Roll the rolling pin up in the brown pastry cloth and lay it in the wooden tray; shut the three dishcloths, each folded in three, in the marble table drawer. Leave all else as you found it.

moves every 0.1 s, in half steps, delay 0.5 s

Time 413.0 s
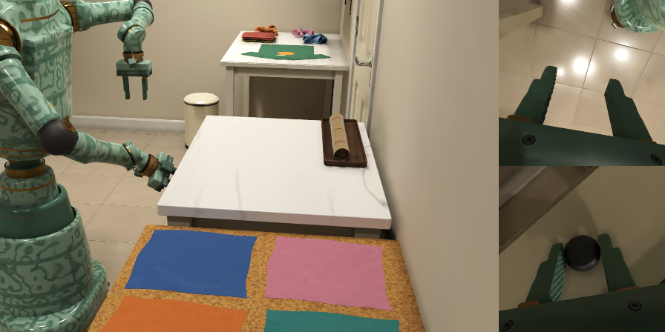C523 R457692659580556524509450586034e381627591 L405640726500600500400500510050e401572797

R508500501
R510500500
R512500500
R500500500500500500500
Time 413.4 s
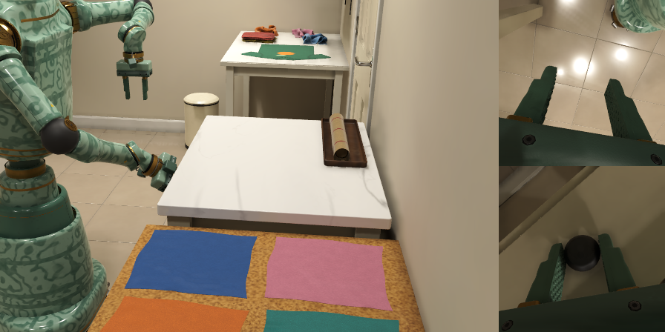C523 R459692659580556524509450586034e382626592 L405640726500600500400500510050e401572797

hold
hold
hold
hold
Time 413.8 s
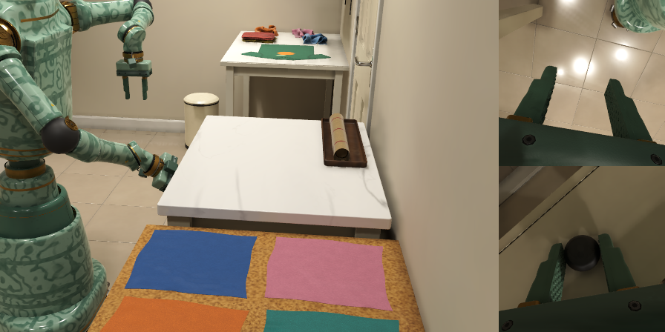C523 R460692659580556524509450586034e382626593 L405640726500600500400500510050e401572797

hold
R500500502500500500526
hold
hold
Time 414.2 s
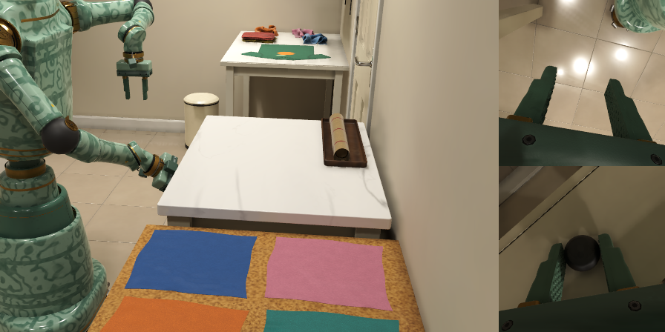C523 R460692659580555524509450586034e382626593 L405640726500600500400500510050e401572797

hold
hold
hold
R489490496
R475480492500500500505
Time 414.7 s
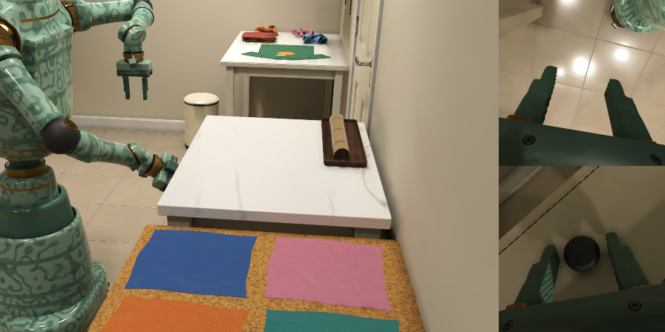C523 R460692659580555524509450586061e382626593 L405640726500600500400500510050e401572797

R462474485
R452470485
R448470485500498500500e479490458
R446470484e479488460
R446472484500500502500e474490463
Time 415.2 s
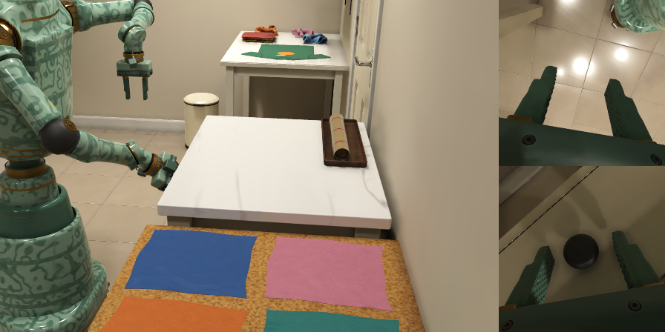C523 R458690658580556524509450586062e381626592 L406640726500600500400500510050e401572797

R444476486500500502504e471492467
R444478486500498502500e471492467
R443480488e471494468
R445482488e470496472
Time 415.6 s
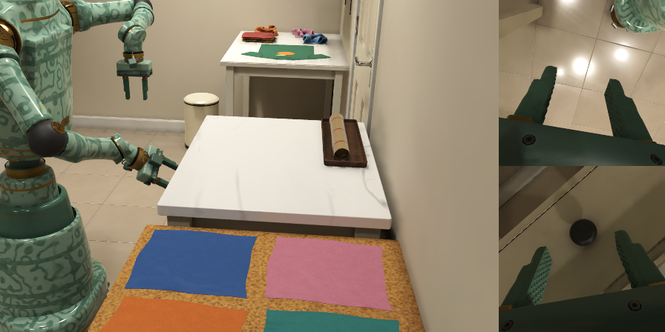C523 R448684655579556524509450586065e377625583 L405640726500600500400500510050e401572797

R451484489502500500500e474496477
R461488493502500502500
R474494495
R486498498
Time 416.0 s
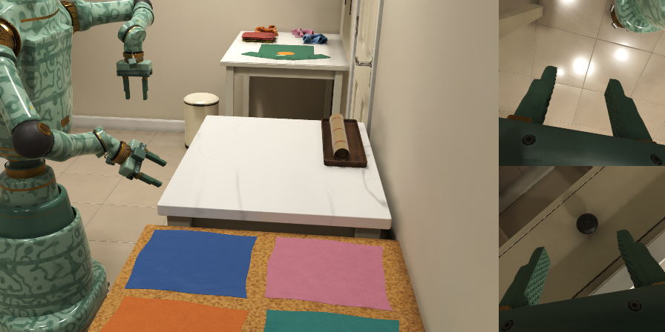C523 R435679652578557525509450586069e371623575 L405640726500600500400500510050e401572797

R494498499
hold
hold
hold
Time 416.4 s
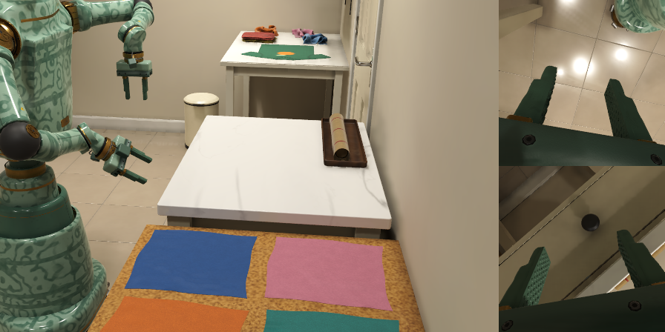C523 R426675650578558525509450586069e365622570 L405640726500600500400500510050e401572797

hold
hold
hold
hold
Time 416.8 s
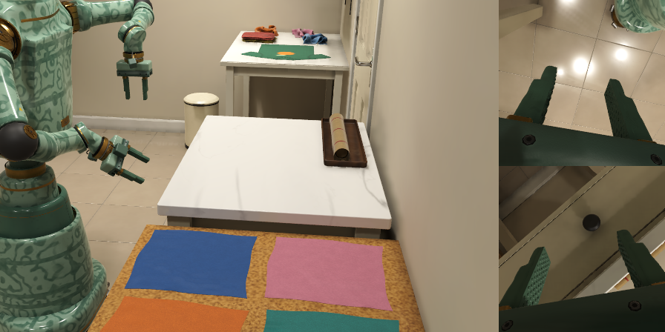C523 R424675650578558525509450586069e364622569 L405640726500600500400500510050e401572797

R500500500
hold
hold
hold
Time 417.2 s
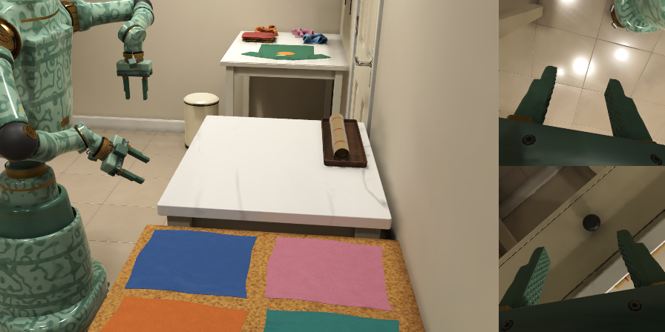C523 R424675650578558525509450586069e364622569 L405640726500600500400500510050e401572797

hold
hold
hold
hold
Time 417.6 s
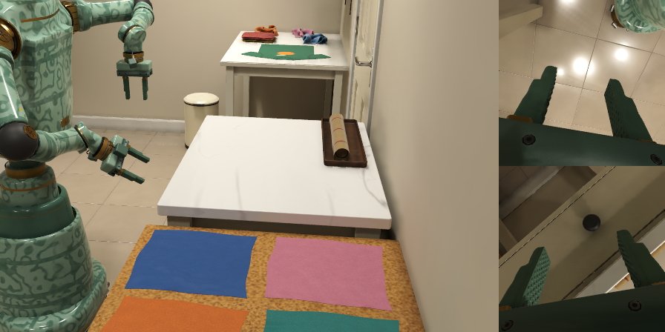C523 R424675650578558525509450586069e364622569 L405640726500600500400500510050e401572797

done
